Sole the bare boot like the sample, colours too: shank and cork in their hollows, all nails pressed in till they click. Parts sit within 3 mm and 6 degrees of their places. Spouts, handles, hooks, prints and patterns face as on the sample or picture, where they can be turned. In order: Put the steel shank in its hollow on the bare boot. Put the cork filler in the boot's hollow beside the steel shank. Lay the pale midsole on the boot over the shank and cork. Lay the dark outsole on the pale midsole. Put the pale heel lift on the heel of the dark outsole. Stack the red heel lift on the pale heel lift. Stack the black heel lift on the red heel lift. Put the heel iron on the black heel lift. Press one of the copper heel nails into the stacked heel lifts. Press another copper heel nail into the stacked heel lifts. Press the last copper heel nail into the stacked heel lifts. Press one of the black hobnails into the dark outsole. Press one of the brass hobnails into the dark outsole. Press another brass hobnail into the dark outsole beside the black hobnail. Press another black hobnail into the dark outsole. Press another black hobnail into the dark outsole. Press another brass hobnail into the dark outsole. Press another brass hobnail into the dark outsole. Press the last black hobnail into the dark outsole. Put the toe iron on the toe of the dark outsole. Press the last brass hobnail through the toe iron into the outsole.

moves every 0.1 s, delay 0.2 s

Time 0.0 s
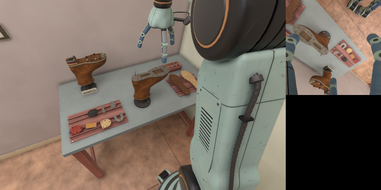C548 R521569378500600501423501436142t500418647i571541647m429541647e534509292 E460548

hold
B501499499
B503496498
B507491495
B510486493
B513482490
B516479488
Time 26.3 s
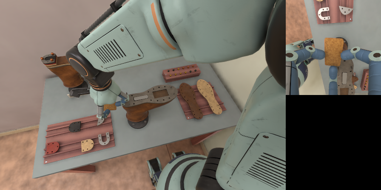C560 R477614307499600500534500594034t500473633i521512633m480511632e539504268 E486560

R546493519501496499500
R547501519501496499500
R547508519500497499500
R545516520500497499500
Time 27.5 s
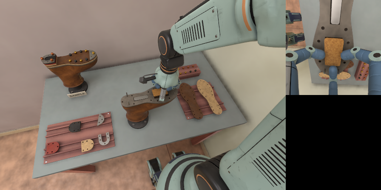C560 R526623327500600500521500598034t500473633i521512633m479511632e549502266 E486560

hold
hold
R500500500499500498500
R500501500499500497500
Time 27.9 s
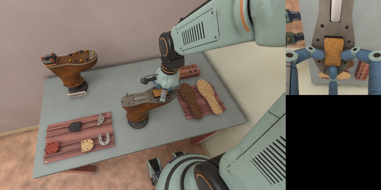C560 R527624328500600501521499598034t500473633i521512633m479511632e549503266 E486560

R500502500499500496500
R500502500499500496500
R500502500499501497500
R500503500499501498500
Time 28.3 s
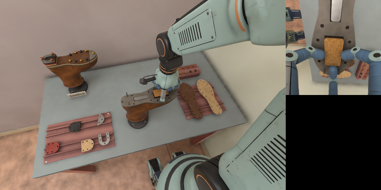C560 R527624328504600499521500598034t500473633i521512633m479511632e549503268 E486560

R500503500500500498500
R500503500
R500502500500500500500
hold
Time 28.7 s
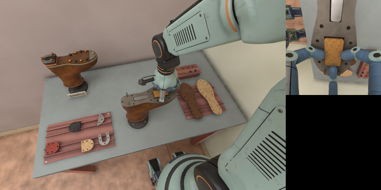C560 R527625327508600498522500598034t500473633i521512633m479511632e548504269 E486560

hold
Rt500503499i498497499m500499500
Rt500501500i499500500m501500500
Rt500498500i502501500m498501500
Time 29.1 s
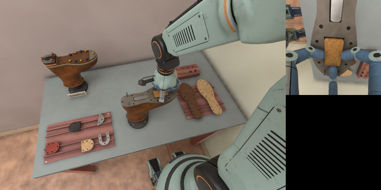C560 R527626328508600498522500598034t500473633i521512632m479511632e547504270 E486560

Rt500496500i504502500m496503500
Rt500496499i504502500
hold
Rt500499500i503502501
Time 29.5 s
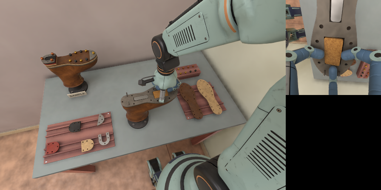C560 R527626327508600498522500598038t500471633i522513632m477512632e547504270 E486560

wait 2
Ri503501501
hold
Ri503501501
hold
R500499500500500501500
R500495500501500503500i502501502
R500492500501500505500i500501501m499501500
